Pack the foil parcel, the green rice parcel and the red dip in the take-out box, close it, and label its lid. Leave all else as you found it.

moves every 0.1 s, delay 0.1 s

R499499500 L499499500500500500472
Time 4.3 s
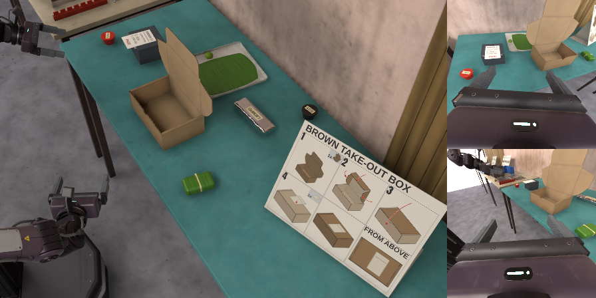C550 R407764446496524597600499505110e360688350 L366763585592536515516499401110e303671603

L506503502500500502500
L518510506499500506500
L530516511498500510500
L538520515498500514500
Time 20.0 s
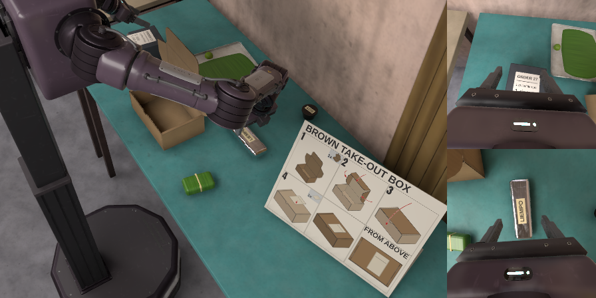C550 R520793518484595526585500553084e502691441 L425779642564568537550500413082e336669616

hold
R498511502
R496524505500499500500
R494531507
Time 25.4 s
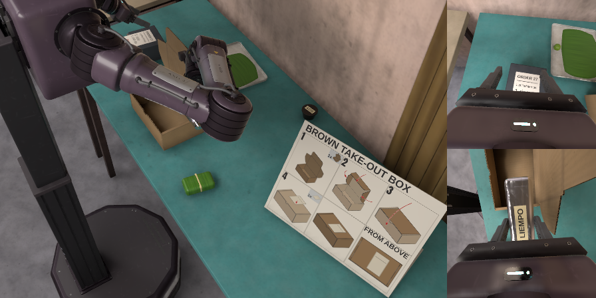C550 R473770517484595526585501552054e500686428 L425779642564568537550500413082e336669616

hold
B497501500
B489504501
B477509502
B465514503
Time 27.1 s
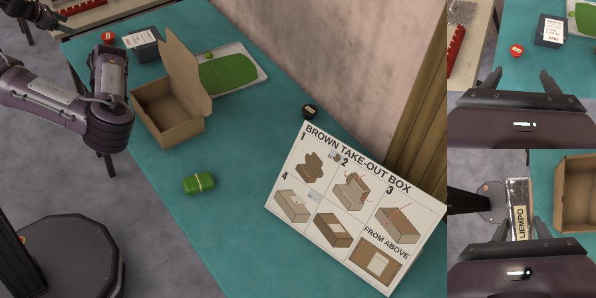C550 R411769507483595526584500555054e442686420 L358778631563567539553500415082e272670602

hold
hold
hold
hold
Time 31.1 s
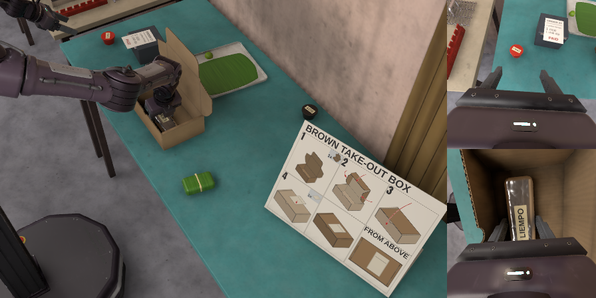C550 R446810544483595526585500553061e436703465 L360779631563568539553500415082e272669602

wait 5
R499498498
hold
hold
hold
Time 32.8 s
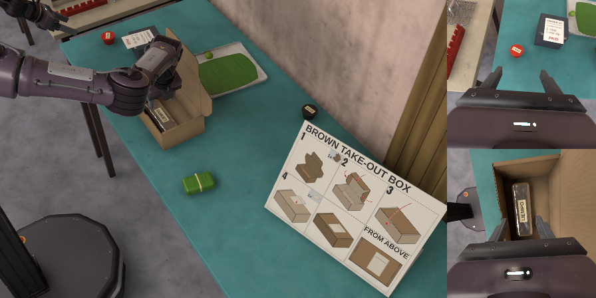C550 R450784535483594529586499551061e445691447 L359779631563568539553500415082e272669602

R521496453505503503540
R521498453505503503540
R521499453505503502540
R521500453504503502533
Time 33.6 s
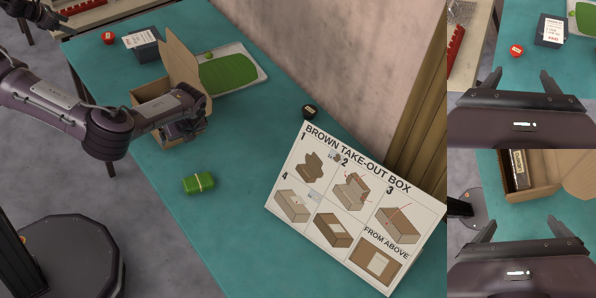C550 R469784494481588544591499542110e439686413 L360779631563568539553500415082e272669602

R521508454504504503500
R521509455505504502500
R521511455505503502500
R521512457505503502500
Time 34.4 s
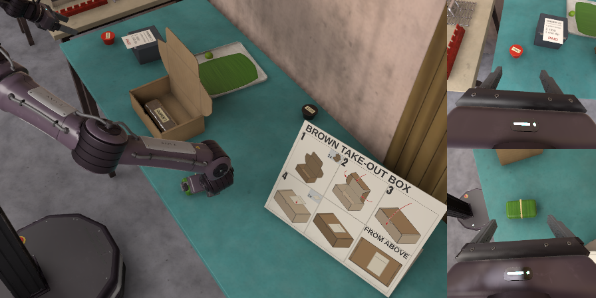C550 R484792463480581556594500535110e437688410 L360779631562568539553500415082e272669602

hold
hold
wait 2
R499500500
R499500501
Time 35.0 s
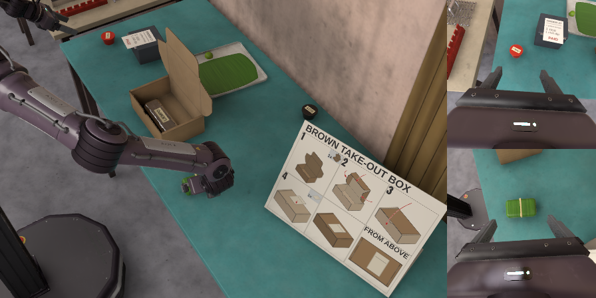C550 R484792463480581555594500534110e437688410 L360779631562568539553500415082e272669602

hold
hold
hold
R496507505
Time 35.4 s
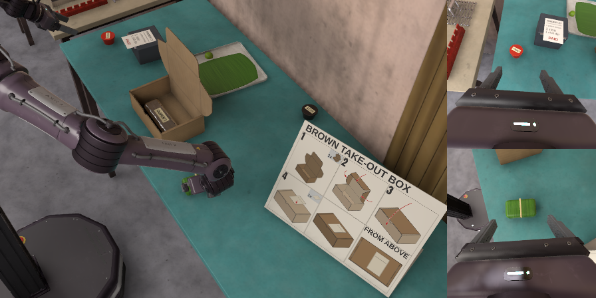C550 R484792463480581555594500534110e437689410 L360779631562568539553500415082e272669602

R493517512500501500500
R491525518
R490529521
R491528520e504514521
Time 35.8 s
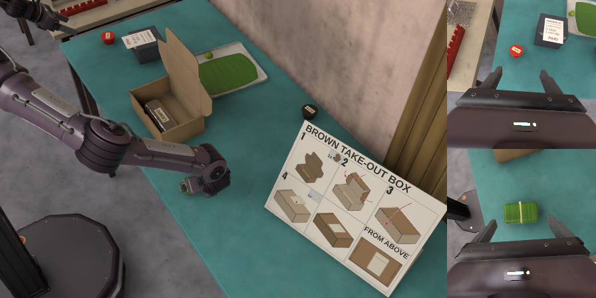C550 R481802470480581556594500534110e437695415 L360779631562568539553500415082e272669602

R492523516500500500500e503511519
R495516511e501510516
R496511507
R497505503
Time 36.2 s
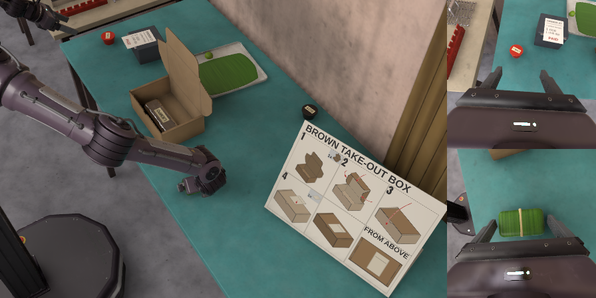C550 R479811476480581556594500534110e438699422 L360779631563568539553500415082e272669602

hold
hold
R499499500500500500495
hold
hold
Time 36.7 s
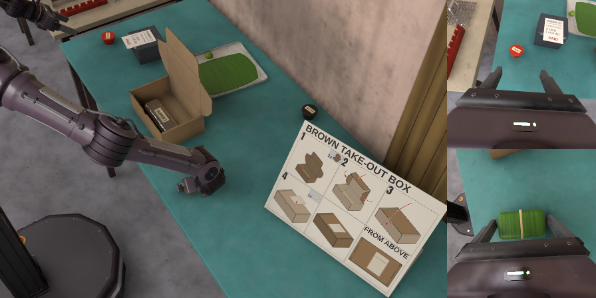C550 R479811477480581555594500534110e438699422 L360779631562568539553500415082e272669602

hold
R499499499500500500495
hold
R499499499500500500495
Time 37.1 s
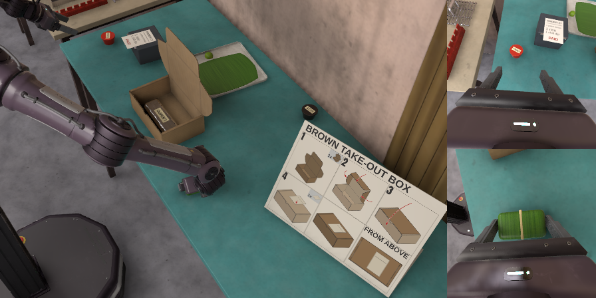C550 R479811477480581555594500534100e438699422 L360779631563568539553500415082e272669602

hold
R499500499500500500495
hold
hold
hold
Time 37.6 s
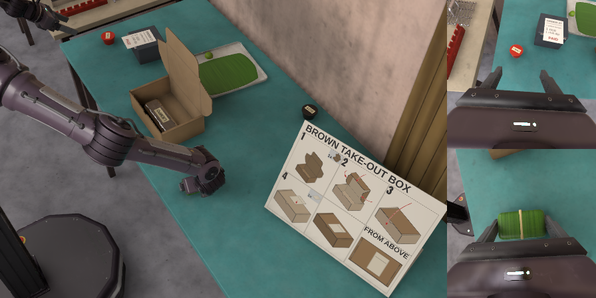C550 R479811477480581555594500534095e438699422 L360779631563568539553500415082e272669602

hold
R499487500
R499474501500501500500
R498467509500506500500
R494468517500512500500
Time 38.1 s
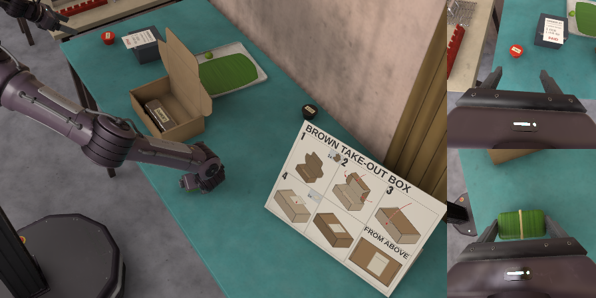C550 R479804477481581555595500532095e437693415 L360779631562568539553500415082e272669602

R492473524500516500500
R492479527501518500500
R492482529501519500500
R492484528501519500500
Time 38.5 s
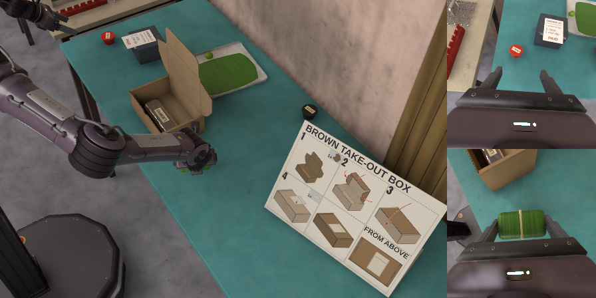C550 R476794488496581558600500507095e434690406 L359779631562568539553500415082e272669602

R493486529501518499500
R492487529500518499500
R491489528500519500500
R491491528501519500500
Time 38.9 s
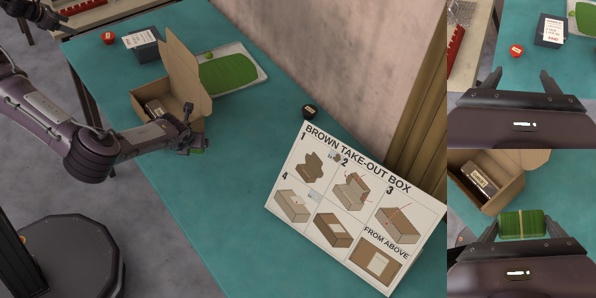C550 R473788501513581557598500478095e433691406 L360779631562568539553500415082e272669602

R492492530501518500500
R491493530500518500500
R490493531500519500500
R490494531500519500500
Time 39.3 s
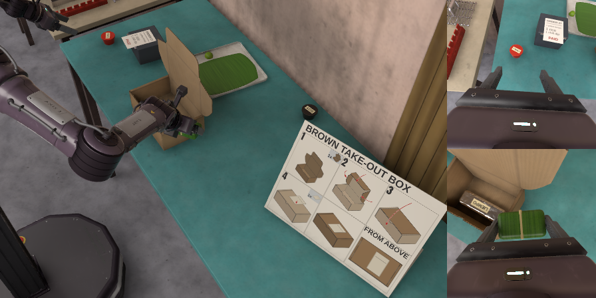C550 R469785515529581551587500451095e435697412 L360779631562568539553500415082e272669602

R490496531500519500500
R489496532500519500500
R488497532500518499500
R488498532500518499500
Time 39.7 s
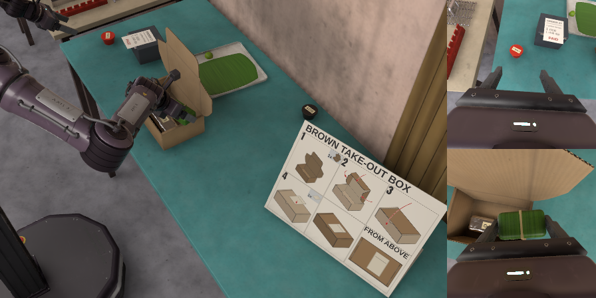C550 R465783529542581541569500428095e436706427 L360779631562568539553500415082e272669602

R490498527500515500500
R491498520500511500500
R495498510500506500500
hold
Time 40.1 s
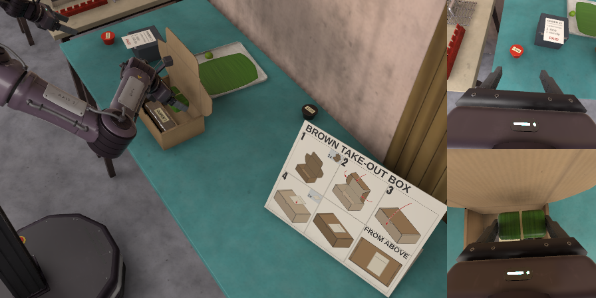C550 R461783541550581531553500415095e434712440 L360779631563568539553500415082e272669602

R500499498
hold
hold
hold
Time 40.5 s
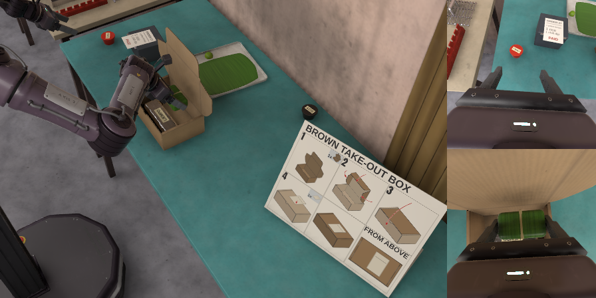C550 R461783541550581531553500415095e434712440 L360779631563568539553500415082e272669602

R503511501
R507524503
R509535504
R509541504
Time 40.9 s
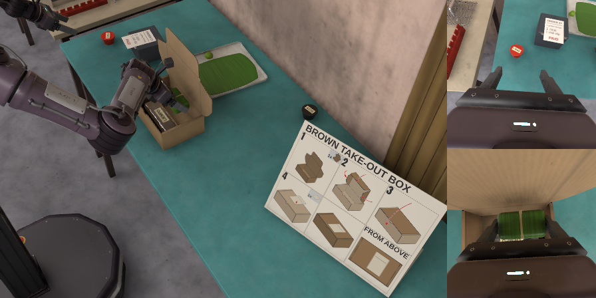C550 R463791542550581531553500415095e433713444 L359779631563568539553500415082e272669602

R507540502
R503533501
R500523499
R499514498501501499510
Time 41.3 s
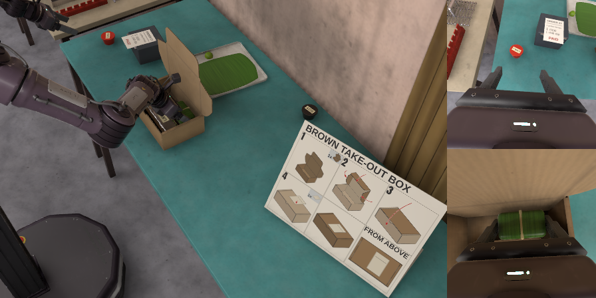C550 R466807544550581531553500415095e430716450 L360779631563568539553500415082e272669602

R500506499501501500507
R499502498500500500500
R500499498
hold
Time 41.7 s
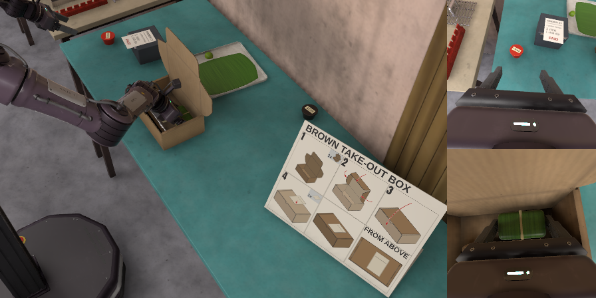C550 R466810544550581531552500415102e430717451 L359779631563568539553500415082e272669602

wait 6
R500500498
hold
hold
R499499498
R499497498 L501499500500500501500
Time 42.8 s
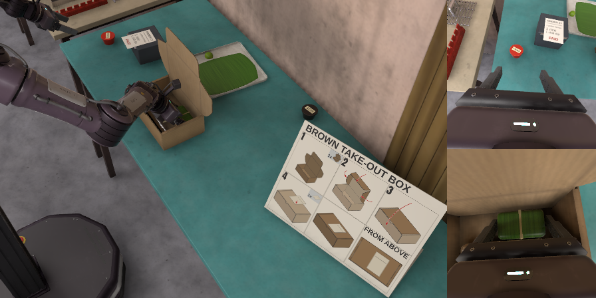C550 R466810544550581531552500415102e430717451 L360779631563568539553500415082e272669602

R499490498 L508504508498500504500
R499481498 L517509518496500507500
R498472498 L524513527494500510500
R497466497 L528516531492500512500
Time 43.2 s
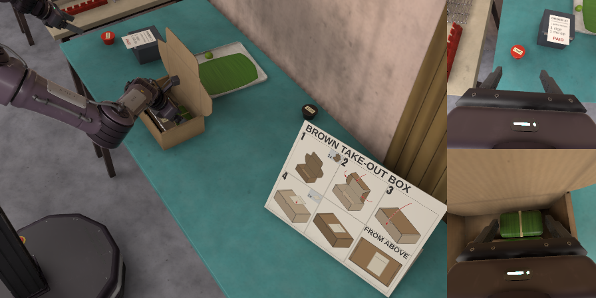C550 R465803543551581531552500415102e432715447 L366783639556576535553500415082e273678602

R494463495 L524516525493500511500
R492463494 L518514516496500508500
R492470494 L509507506498500504500
R493480494
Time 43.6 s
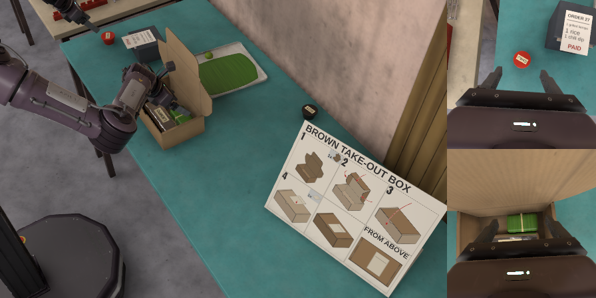C550 R463788541551581531553500415102e434712441 L375789647546584529553500415082e281694602

R496489496
L498499499
hold
hold
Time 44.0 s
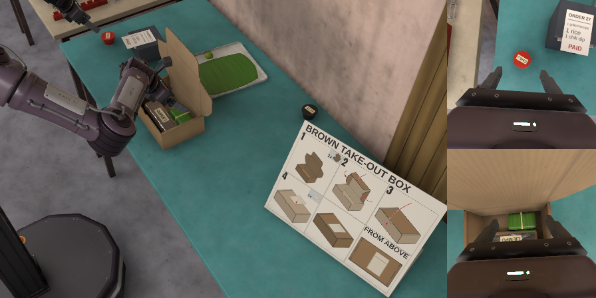C550 R462785541551581531552500415102e434712440 L375789647546584529553500415082e281694602

hold
hold
L499498498
L499498498
L499498498
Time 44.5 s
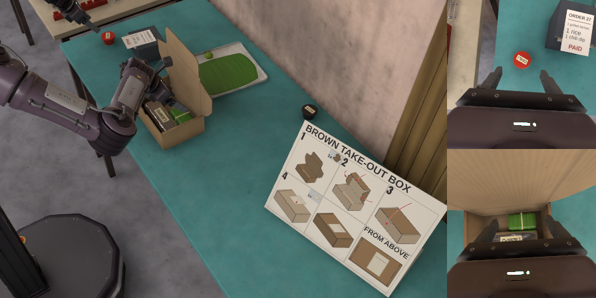C550 R462785541551581531552500415102e434712440 L375789647546584529553500415082e281694602

hold
hold
L504507501
L509517504
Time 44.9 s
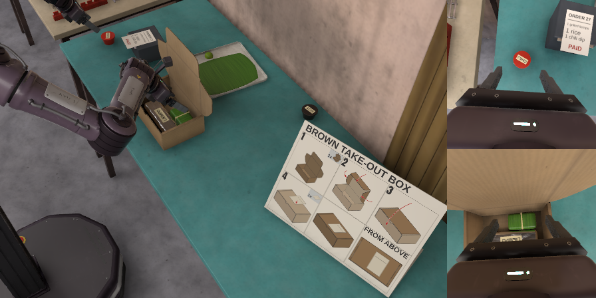C550 R462785541551581531552500415102e434712440 L375790648546584529553500415082e281695602

L515527507
L518531510
L517529509
L514523507
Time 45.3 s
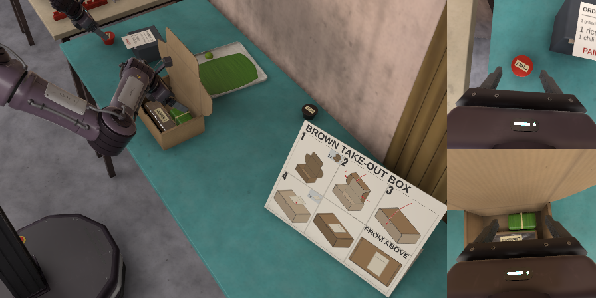C550 R462785541550581531552500415102e434712440 L383803652546584528553500415082e292707600

L509516504
L506510502
L502505500
hold
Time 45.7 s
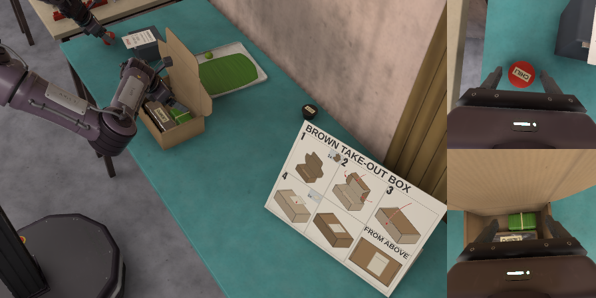C550 R462785541551581531552500415102e434712440 L386809654546584529553500415082e298711598

hold
L500498499500500500495
L500498499
hold
hold
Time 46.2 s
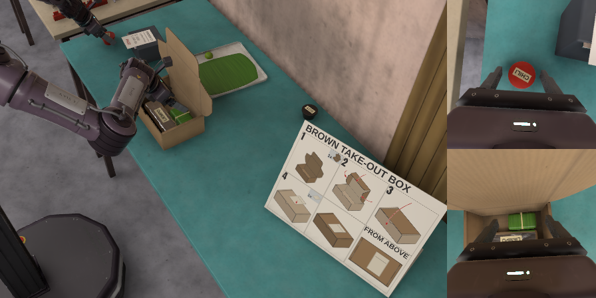C550 R462785541551581531552500415102e434712440 L386809654546584529553500415078e299711598

L499499498500500500495
hold
L499499499501500500495
hold
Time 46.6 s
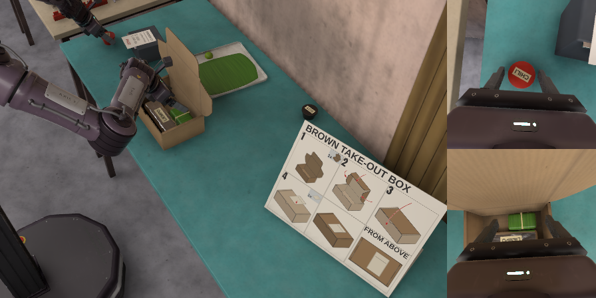C550 R462785541551581531552500415102e434712440 L386809654546584529553500415067e298711598

L500499498500500500495
L500498498
L500498499500500500495
hold
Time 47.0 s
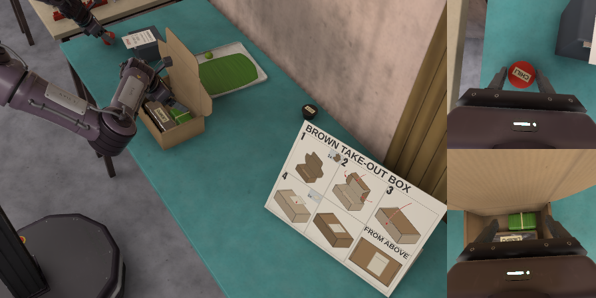C550 R462785541551581531552500415102e434712440 L386809654546584529553500415057e299711598

L500499498500500500495
hold
L499499498500500500495
hold
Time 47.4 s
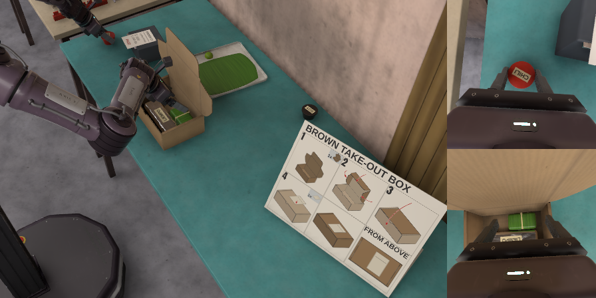C550 R462785541551581531552500415102e434712440 L386809654546584529553500415055e299711598

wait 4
L499499500
hold
hold
hold
R506497489501495500500 L500488498
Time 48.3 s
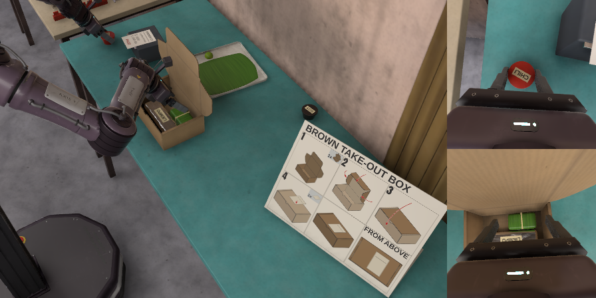C550 R462785541551581531552500415102e434712440 L386809654546584529553500415055e299711598

R512494479502490500500 L500475497
R518491470502486500500 L502466488
R520490466502483500495 L505465475500499500500
R521489468503482499500 L509470464500498500500
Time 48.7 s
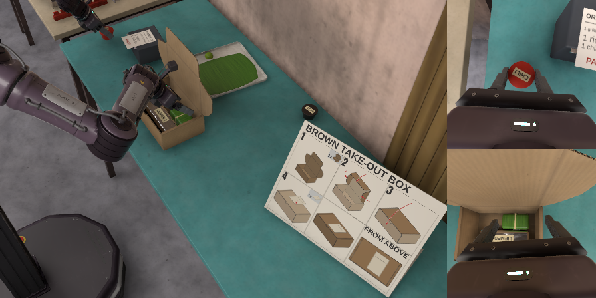C550 R468783532545580540566501425102e437703425 L386799651546584529553500415055e292705601

R519491472503481499500 L513476458500497500500
R517492476503481500500 L517482456500497500500
R518491479503482500500 L521485455500497500500
R517492481503482500495 L524488455500497500500
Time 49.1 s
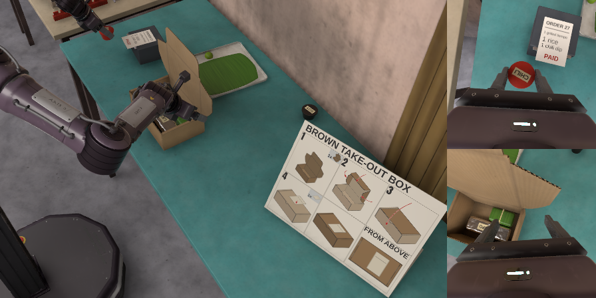C550 R476779520532577555584503447097e436694412 L393789632544584531557500418055e290705600

R514493482503482500500 L526489457500498499500
R513492485503482499495 L528491457500498499500
R512492487503482499500 L529494457500497500500
R511493489503482500495 L530496458500497500500
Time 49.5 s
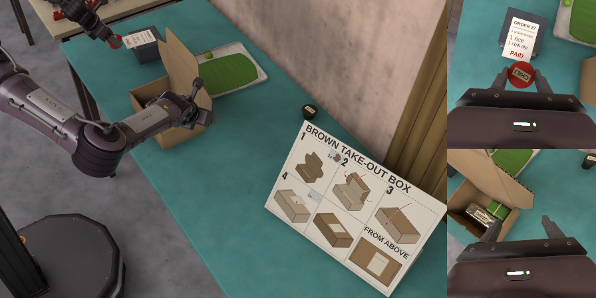C550 R483775513516575565596504472087e436690409 L405785613544584533560500420055e298712597

R511493491503482500500 L532496459500497500500
R510493494502482499495 L532497460
R509493495502482499500 L532497461500498500500e535521482
R509492497502481500495 L532498461500497500500
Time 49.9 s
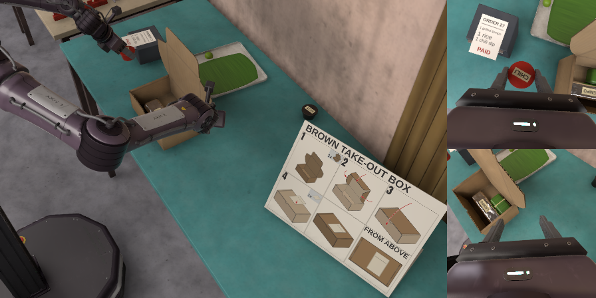C550 R488773509497572570600504500077e439689415 L419784595542584534563500422055e312722591

R507492499502481500500 L532498461500497500500
R507492501503482499495 L532497461500498499500
R506493501503482499500 L532497461500498499500
R505492503502482500495 L531496461500497500500
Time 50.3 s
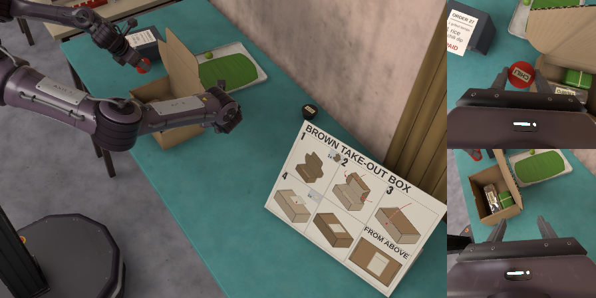C550 R492770509478569569596503528067e445686430 L434783578541584536566500425055e329726582

R505492505502483499500e507492557 L530495463500497500500
R504492505502486499495e502496548 L525495469
R502493503501489499500 L517496477500499499500
R498495501501494499495 L507497487
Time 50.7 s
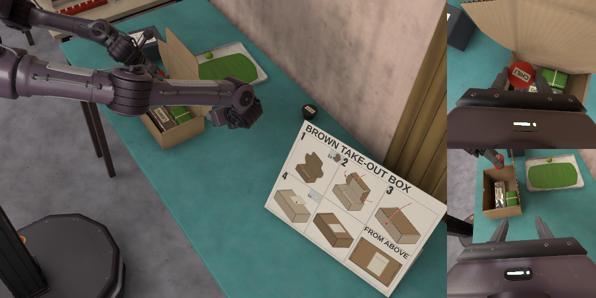C550 R496767510463567564587501550057e447684449 L447782563539584538569500427055e343726574

R496497500500498500500
R496499499500500500495 L498499500
hold
R497500500500500500495
